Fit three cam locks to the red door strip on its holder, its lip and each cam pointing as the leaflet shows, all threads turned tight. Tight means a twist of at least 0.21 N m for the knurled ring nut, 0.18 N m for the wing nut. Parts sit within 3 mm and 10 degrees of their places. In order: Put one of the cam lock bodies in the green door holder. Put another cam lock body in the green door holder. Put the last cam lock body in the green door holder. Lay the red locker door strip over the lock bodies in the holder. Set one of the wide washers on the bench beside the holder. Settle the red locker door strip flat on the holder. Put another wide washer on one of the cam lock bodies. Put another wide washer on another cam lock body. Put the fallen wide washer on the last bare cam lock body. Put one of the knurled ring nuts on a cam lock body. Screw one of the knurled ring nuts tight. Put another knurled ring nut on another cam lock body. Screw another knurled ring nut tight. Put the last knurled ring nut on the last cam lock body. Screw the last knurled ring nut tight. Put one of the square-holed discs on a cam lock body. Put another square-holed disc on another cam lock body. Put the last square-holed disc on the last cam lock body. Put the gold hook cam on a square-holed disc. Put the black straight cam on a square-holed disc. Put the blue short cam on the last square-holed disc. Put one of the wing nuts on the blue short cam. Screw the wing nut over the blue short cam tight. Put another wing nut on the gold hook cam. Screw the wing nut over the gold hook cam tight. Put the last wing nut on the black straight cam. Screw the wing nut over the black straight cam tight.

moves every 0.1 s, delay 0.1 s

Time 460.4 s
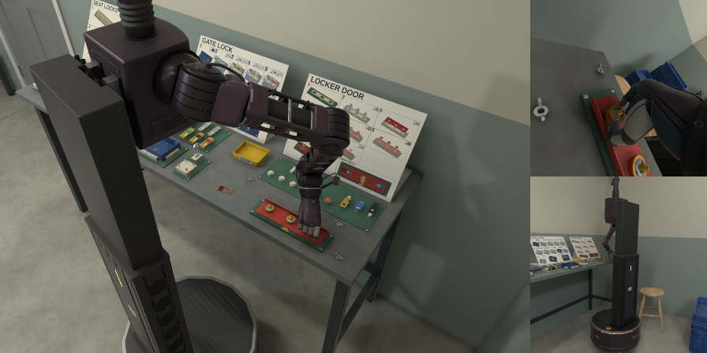C543 R534743450500600500497500400017t514518591i514560591m506536562r492534556l482533550e535642442

R499500501500507500500
R499500501500521500500i501495500
R499500500500542500500t500500499i500499499
R499500500500557500500t500503498i500496498m500500499r500500498l500500498
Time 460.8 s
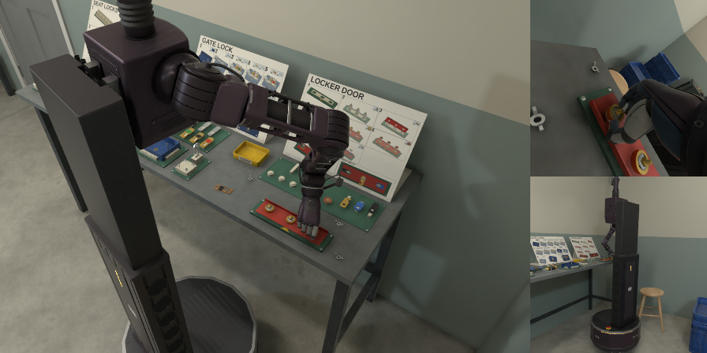C543 R534743451500600500469500405014t514520591i515558592m506536562r492534556l482533550e535643440

R500500500500563500500t501506497i501494497m500500497
R500500501500564500500r500500497l501500498
R500500501500563500500t502507498i501494498m500500497l501500498
R500500500500563500500m500500497r500500498
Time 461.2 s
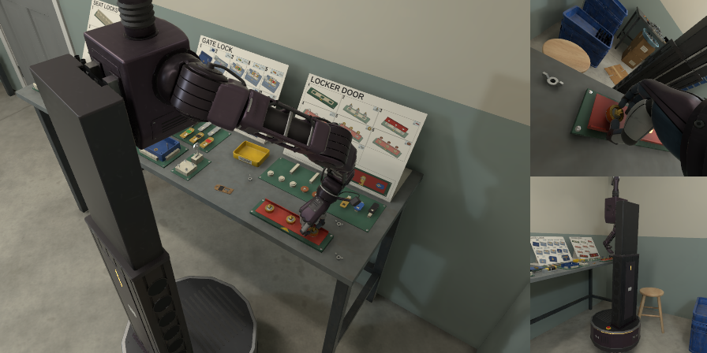C543 R535743451500600500404500472013t514521590i515557591m506536559r492534553l483533548e534647430

R500500499500564500500r500500498l500500498
R499500499500564500500m500500497r499500498l500500498
R499500499501564500500
R499500499501564500500m500500497r500500498l500500498
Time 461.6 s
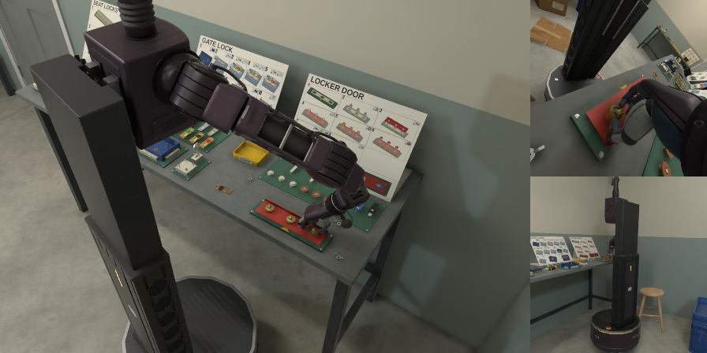C543 R535743451500600500412500547013t513521590i514557591m506536556r492534551l482533546e533646413

R498500499500563500500
R498500499500563500500
R498500500501563500500m500501499r500501498l500501499
R498500500501564500500
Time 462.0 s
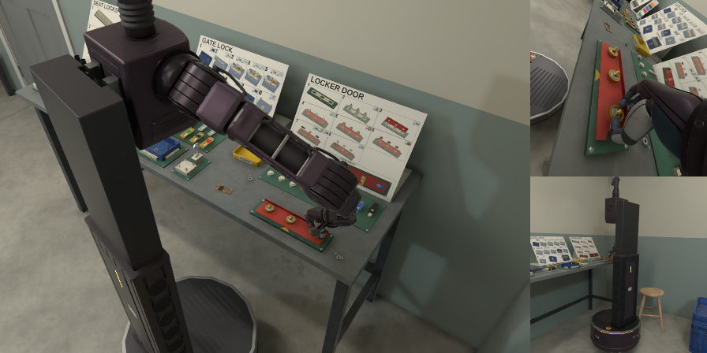C543 R536743451500600500479500598013t513521590i514557591m506536554r492534549l482533544e528643396

R497500500500564500500
R497500500500563500500
R497500500500563500500e472524485
R497500500500551500500m500501500r499501499l500501499
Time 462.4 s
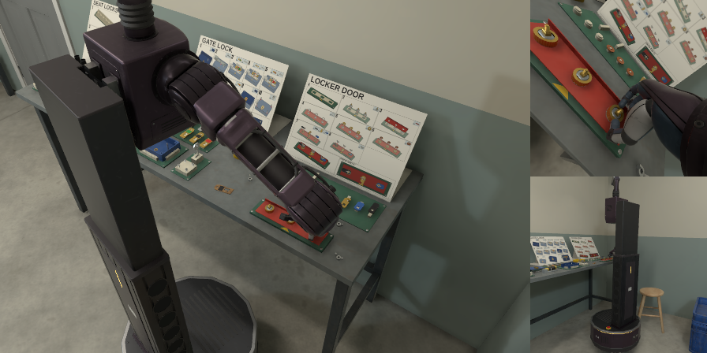C543 R536743450499600500561500579013t513521590i514557591m506537553r492535548l482534544e518649387

R498500501500528500500
hold
hold
R498499502500495499500t502504499i501494498
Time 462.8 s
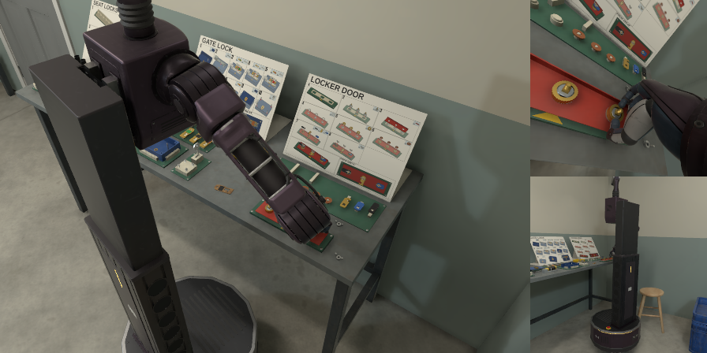C543 R535743450499600500578501562014t514522590i514557592m506538553r491535547l482535543e516652387

R499498502500487499500t500501500i500498500
R499498503500468500500t500499500i500501500
R499498503500449500500t499497500i500503500
R499499502500439500500
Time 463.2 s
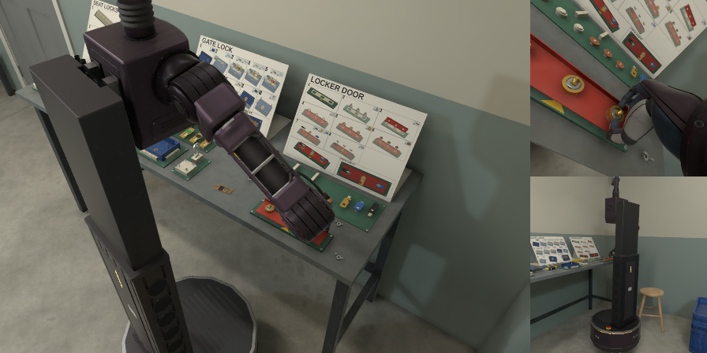C543 R535742451500600500548500588015t514520590i514559592m506538553r491535547l482535543e520648387

R500499501500437500500
R501499501500436500500m500499504r500498502l500500501e527487535
R501499500500436500500t501500500m500498506r500499505l500498505
R499500499498435501500m500499506l500499504
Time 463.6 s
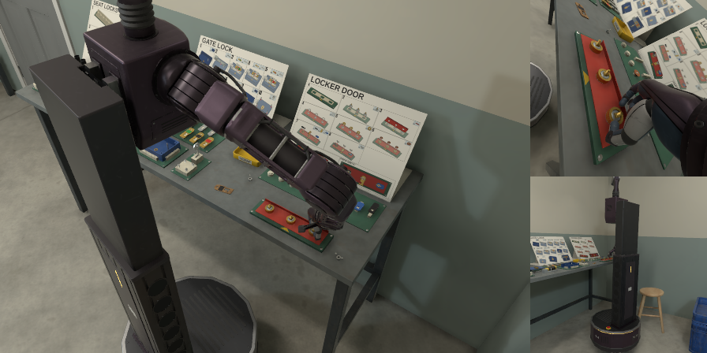C543 R535742451501600501464499593018t513518590i514560592m506537556r491534549l481534544e530643399

R498499500499435500500m500500505r500500503l501498503
R499499501499435500500r500500502l501499502
R499499500499435500500m499500502l501499502
R499499501499435500500r500500502l500500502
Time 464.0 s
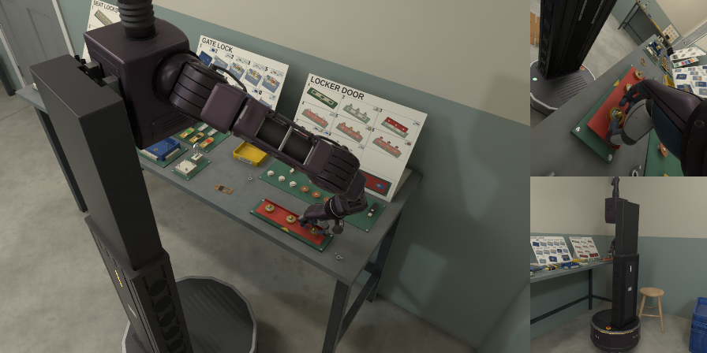C543 R535742451500600501405500530017t514519590i514560592m506537561r491534553l482532548e534645416

R499499501499435499500m500500501
R499500500499436499500r500500502
R499500500499435499500l501500501e501495538
R498500500499435499500
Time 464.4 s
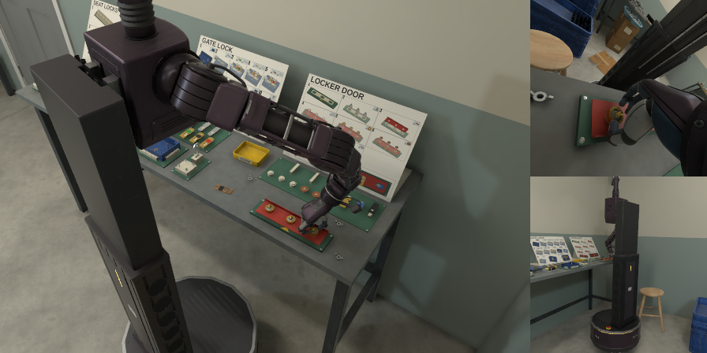C543 R534742450500600501416500446017t514519590i514560592m505537562r491534555l482532550e535645432

R499499500499436499500
R499500500499439500500
R499502500499445500500e498498513
R498502501500465500500
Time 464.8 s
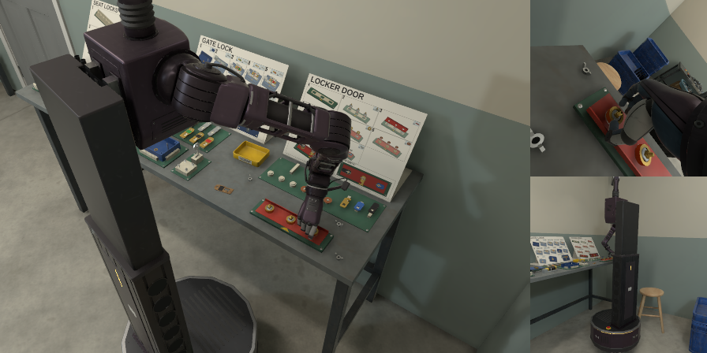C543 R535743450500600500491500400017t514519590i514560592m506537562r491534555l482532550e535642441

hold
R499500501500497500500
Rt499500500
hold
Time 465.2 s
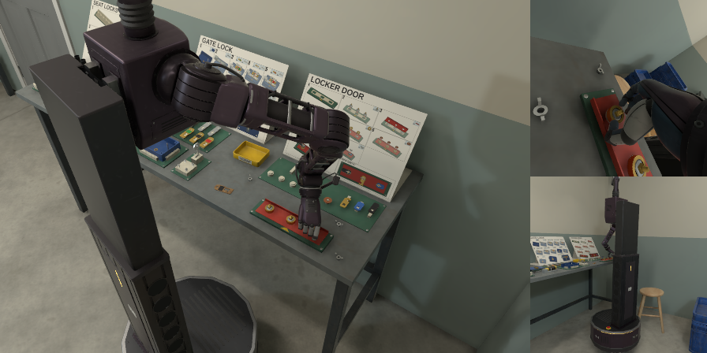C543 R534743450500600500497500400017t514519590i514560592m506537562r491534555l482532550e535643441

R498500500500503499500i500495500
R498500500500508499500
R499500500500522500500i500495500
R500500501500541500500i500499499
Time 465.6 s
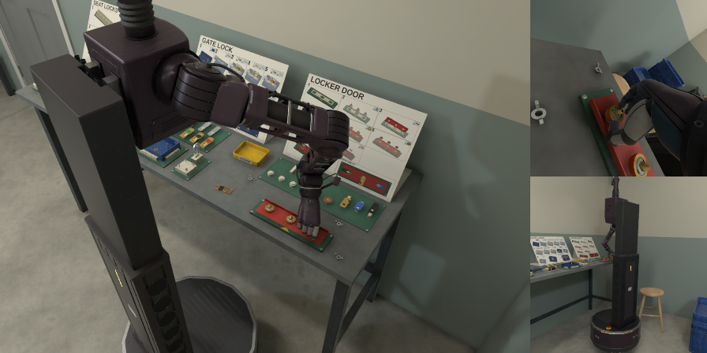C543 R534743450500600500484500401016t513518590i514557592m506537562r491534555l482532550e534643440

R499500501500556500500t501505499i501496498m500500499l500501499
R499499501501562500500t501509498i501493497m500500497r500500497l500500498
R499499501501563500500t502511497i502490496
R500500501500563500500t501510497i501491496m500500497l501500498
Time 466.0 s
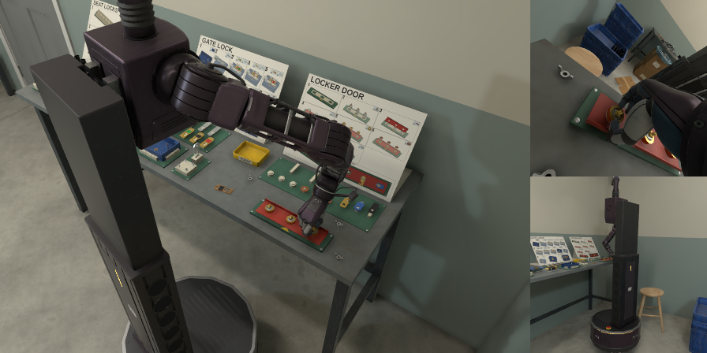C543 R534743451500600500418500443014t513520591i514556591m506537560r491534553l482533548e534646432

R500500501500563500500t502511496i502490496m500500497r500500498l501500498
R500500500500563500500i502489496r500500498
R500500500500563500500m500500497r500500498l500500498
R499500499500563500500
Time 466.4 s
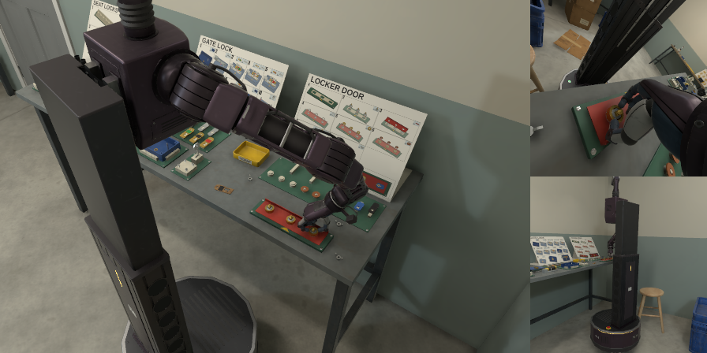C543 R535743451500600499404500527014t514520591i515556592m506537557r492534551l483533546e533647417

R499500499500563499500m500500498r500500498l500500498
R499500499501563499500m500500498r500501498l500501498
R499501500501563500500
R499501500501563500500
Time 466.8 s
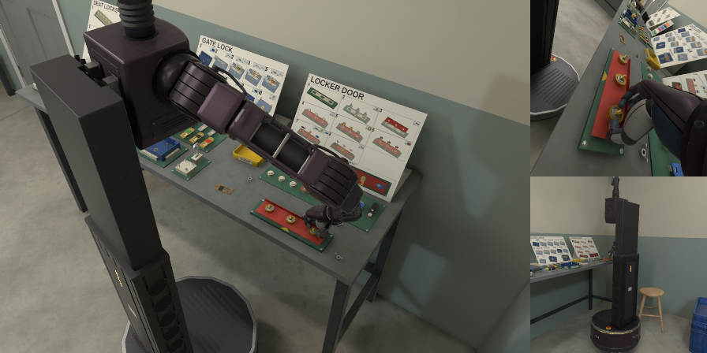C543 R535743451500600500459500591014t514520591i515556592m506537554r492535549l482534544e529644399

R498501500500563500500m500501499r500501498l500501499
R498501500500563500500
R498501500500563500500
R498501500500563500500
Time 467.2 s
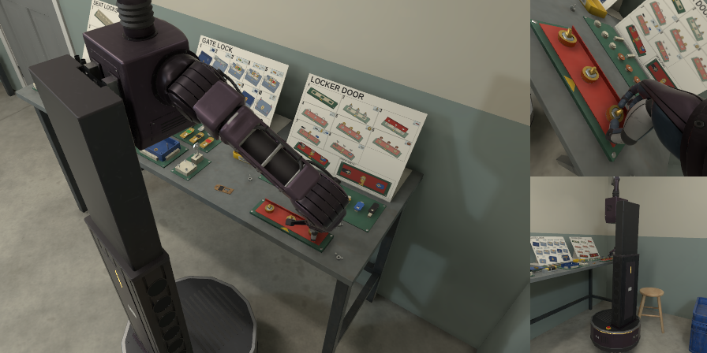C543 R536743450499600500543500590014t514521591i515557592m506538553r492535547l482534543e521647388

R497501500500551500500
R497501500500528499500
R498501501
hold
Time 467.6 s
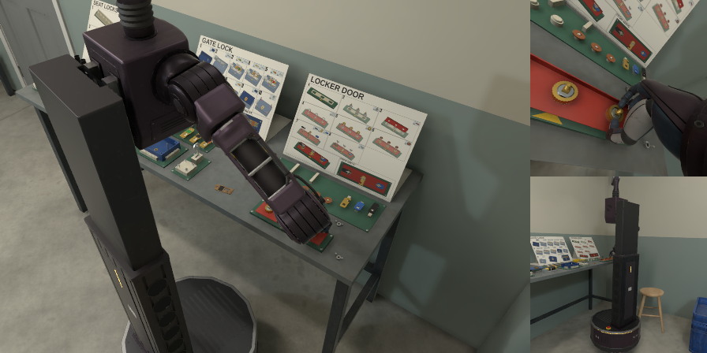C543 R535743450500600500579500561014t514521590i515557592m506538553r492535547l482534543e516652387

R498501501500499500500
R498501502500498500500t500507497i501491496r500501500
R498500502500494500500t500502499i500497499r500501500
R498499502500487500500t500499500i500501500r500499500
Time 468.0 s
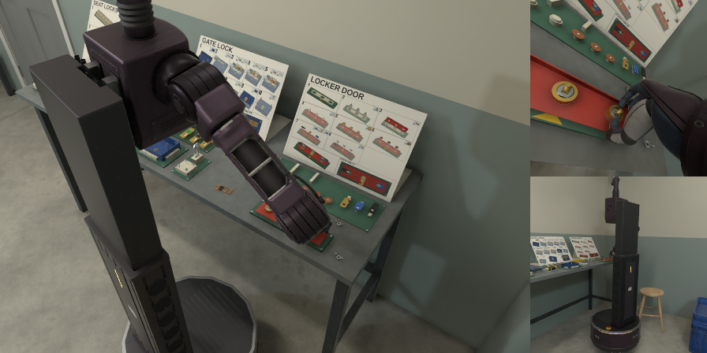C543 R535743450500600501577500563014t514521590i514557592m506538553r492536547l482534543e516652386

R499499502500468500500t499496500i500503500r500499500
R499499503500448500500
R499499502500437500500t500498500
R499498502500436500500i500502500m500500501r500500501l500500501
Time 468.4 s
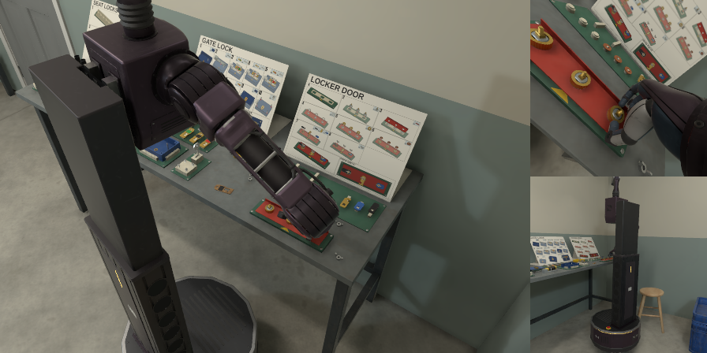C543 R535743451500600500528500596019t514518590i514560592m506538553r492535547l482534543e523646389

R499498502500435500500t500501500m500499504r500500503l500500502e527487534
R499498502500434500500i500500499m500498506r500499503l500499502
R498500499499435500500m500499506r500499506l501499505
R498499500499435500500m500500505r500499504
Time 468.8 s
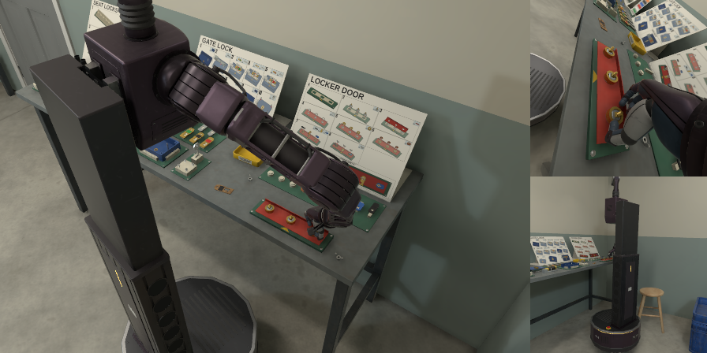C543 R535742451500600501444499583017t514518590i514561592m506536559r492534551l482534546e531643403

R498500500499435500500r500500504
R498500501499435500500m500500502
R498500501499435500500l500500501
R498499501499435499500r500500501
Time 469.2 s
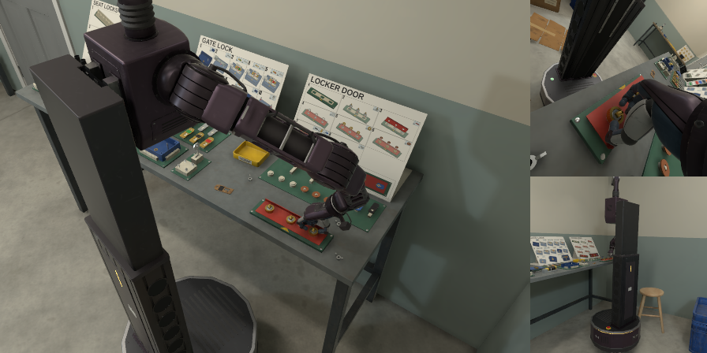C543 R534743451500600501400499509017t514519590i514560591m506536562r492534555l482533549e534646420

R498499500499435499500e501497543
R499499500499434499500l500499501
R499499500499434499500
R499500500499435500500
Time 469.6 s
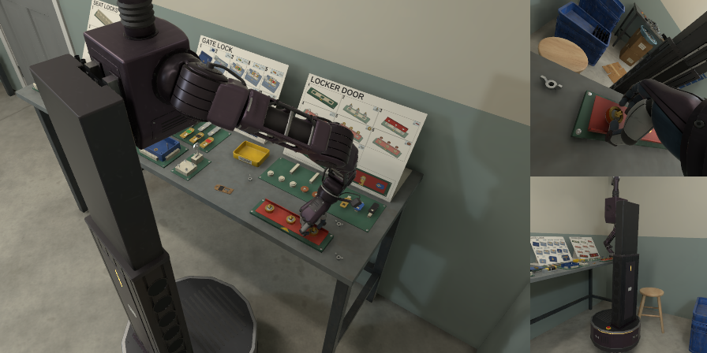C543 R534742451500600500430500429017t514519590i514560591m506536562r492534555l482533550e535644435

R499501500499438500500
R499502500500444500500
R498501501500464499500
hold
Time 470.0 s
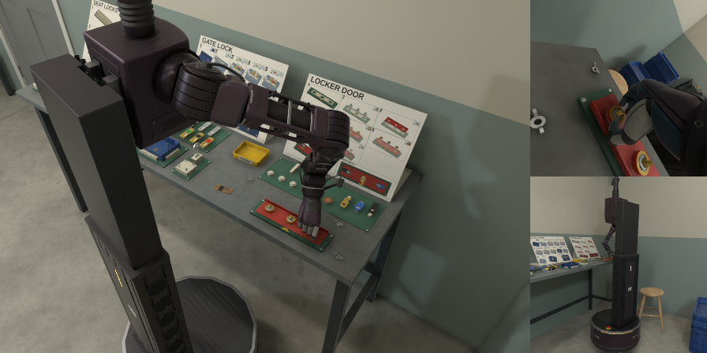C543 R534743450500600500495500400017t514518590i514560591m506536562r492534555l482532550e535642442

hold
R499500500500500500500
hold
R499500500500503500500t501505500i500495500
R499500500500507500500
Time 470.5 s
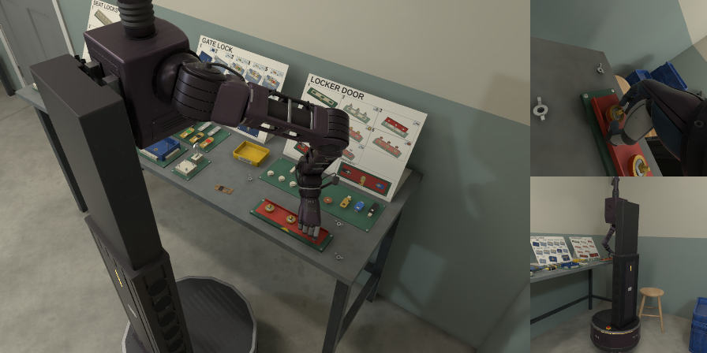C543 R534743450500600500496500400016t514519590i514559591m506536562r492534555l482532550e535642442

R499500500500521500500t500503500i500495500
R499500500500541500500t500501499i500499499
R499500501500557500500t501505498i501495498m500500498r500500498l500501498
R500500501500563500500t501504499i500497499
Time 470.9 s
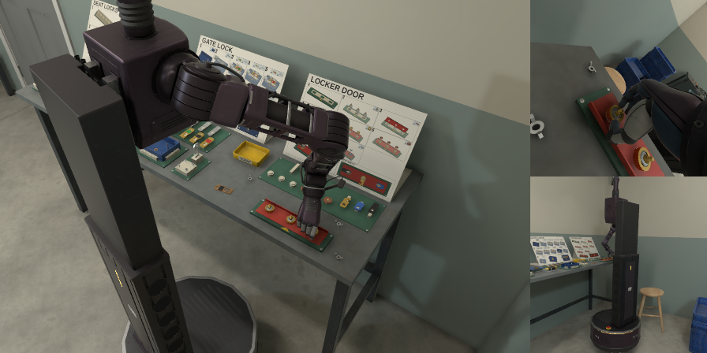C543 R534743451500600500449500414013t513520590i514557591m506536562r492534555l482533550e534645438

R500500501500563500500t501504499i500496499m500500497r500500497
R500500500500564500500l500500498
R499501500501564500500
R499501500501563500500m500500499r500501499
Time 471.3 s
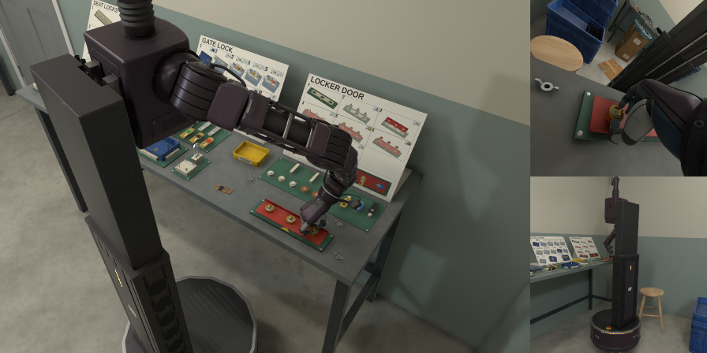C543 R535743451500600499404500473013t513521590i514557591m506536559r492534552l482533548e534647426

R499501500500564500500
R499501499500564500500
R499500499500564500500
R499500499501563500500
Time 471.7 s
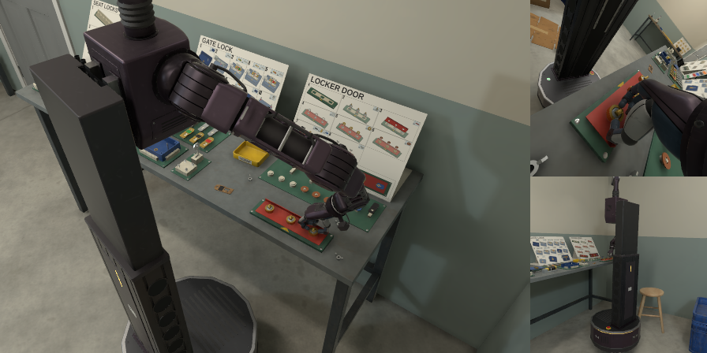C543 R535743451500600499417500556013t513521590i514557591m506536558r492535552l482533547e532645408

R498500500501563500500
R498501500501564500500
R498501500500564500500
R498501500500564500500
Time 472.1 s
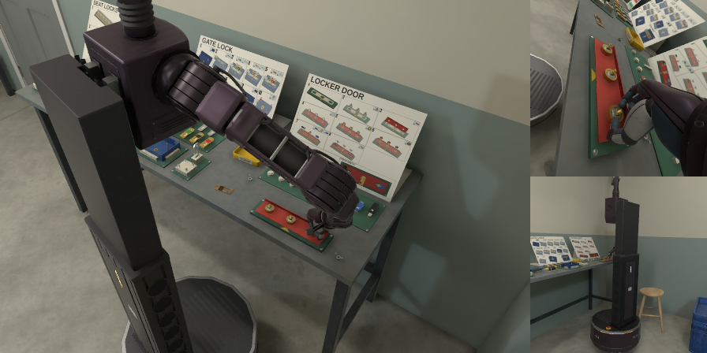C543 R536743451500600500490500599013t513521590i514557591m506536558r492535552l482533547e526644393

R498501500500564500500
R498501500500563500500
R498500500500550500500
R498501501500527499500
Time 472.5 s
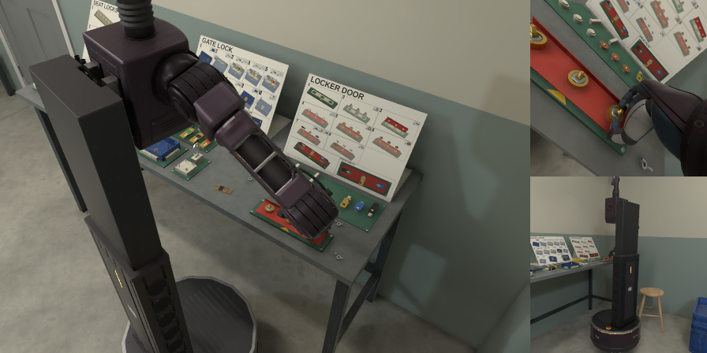C543 R535743450499600500569500573013t513521590i514557592m506536558r492535552l482533547e516651386

R498501501500509499500
hold
hold
R499500501500495500500t502502500i501496499
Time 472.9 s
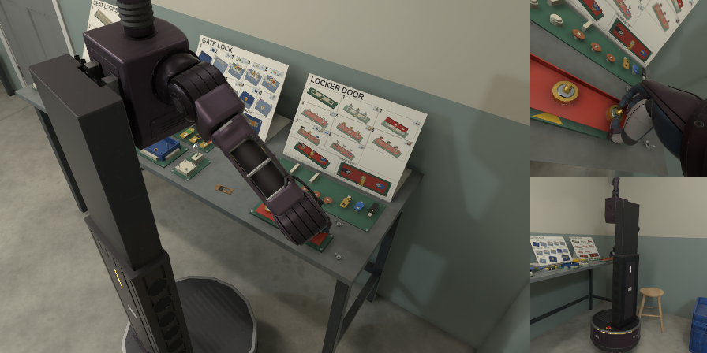C543 R535743450500600500579500562013t513521590i514557592m506536558r492535552l482533547e515653386

R499499502500487500500t500501500i500499500
R499498502500470500500t500499500i500501500e514486501
R499498503500454500500t499497500i500503500
R500499502500446500500
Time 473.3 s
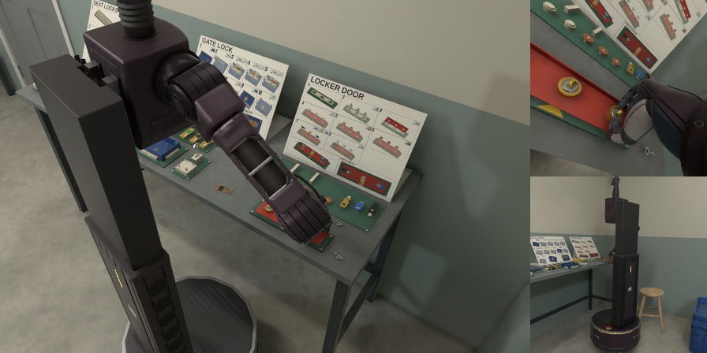C543 R535743450500600500551500586014t514520590i514558592m506536558r492535552l482533547e520648387

R499499502500444500500m500500501r500500501l500500501
R499499502500443500500m500500502r500500502
R500499501500442500500m500500503e521492533
R499499501499443500500m500500503r500500502l500500501
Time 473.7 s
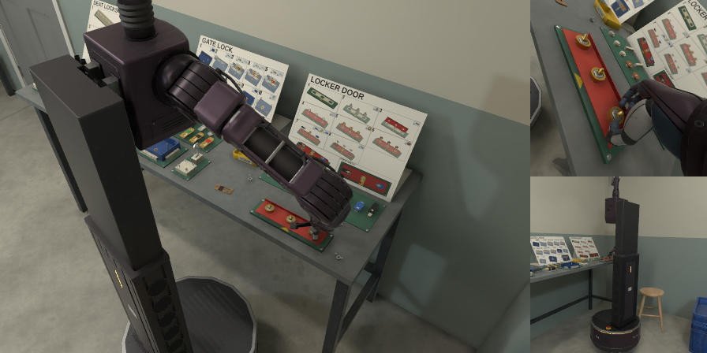C543 R535743451500600501485499599017t513518590i514560592m506536560r492535553l482533548e530642397

R498500500499443500500r500499502l501500502
R499499500499443500500
R498499501499442500500l500500501
R498499501499442500500l500500501
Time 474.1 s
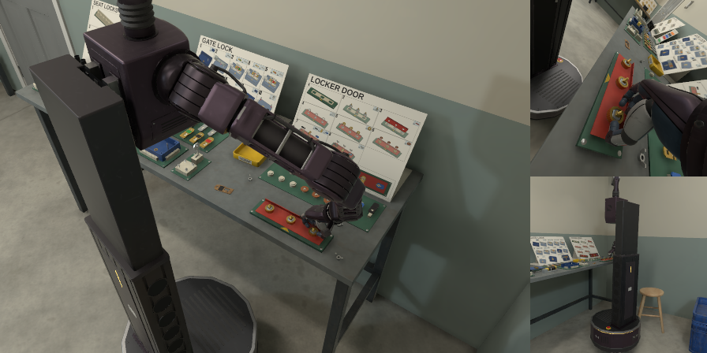C543 R535742451500600501420500560017t513518590i514560592m506536562r492534555l482533549e533644411

R498500501499442500500
R499500501499443500500
R498500501499443500500
R498501501499443499500
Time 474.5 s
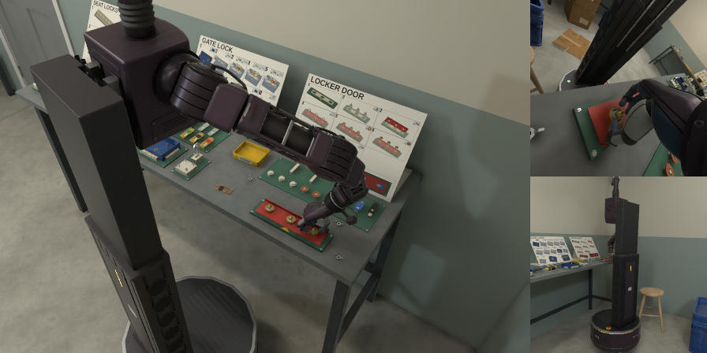C543 R535742451500600501401500486017t513518590i514560592m506536562r492534555l482533550e534646427

R498502501499446499500e499497531
R499501501500464500500
R499500501500485500500
hold
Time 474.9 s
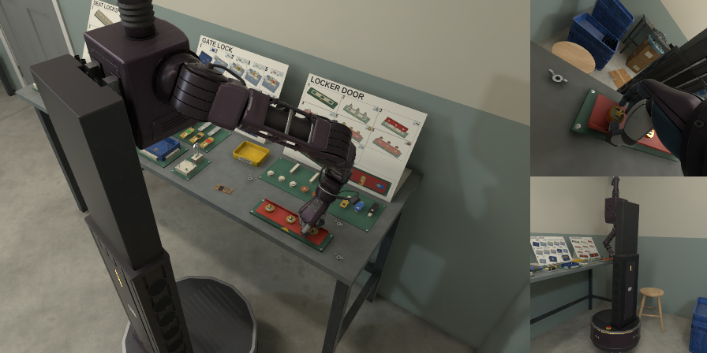C543 R534743451500600500426500433017t513518590i514560592m506536562r492534555l482533550e534645435

hold
hold
R499500501499504500500t501505500i500495500
R499500501499512500500
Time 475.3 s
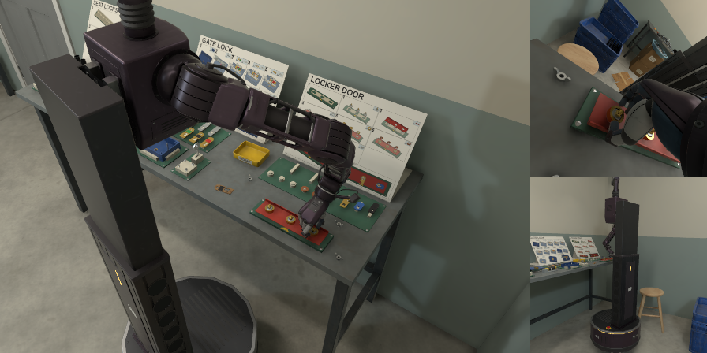C543 R534743451500600500426500432017t513518590i514560592m506536562r492534555l482533550e534645435

R499500500500529500500i500495500
R499500500500545499500t500500499i500498499
R499500500500555500500t501503499i501496498m500500499r500500499l500500499
R500500500501557500500m500500498r500500498l500500498
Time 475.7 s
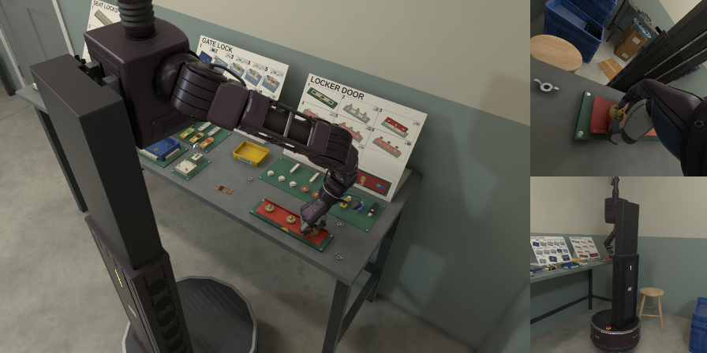C543 R534743451500600499404500471014t513520590i514557592m506536562r492534555l482533550e534647428

R500500500501557500500t501505499
R500500500500558500500m500500498r500500498l500500498
R499500499500558500500i500496499m500500498e497493459
R499500499500557500500r499501498
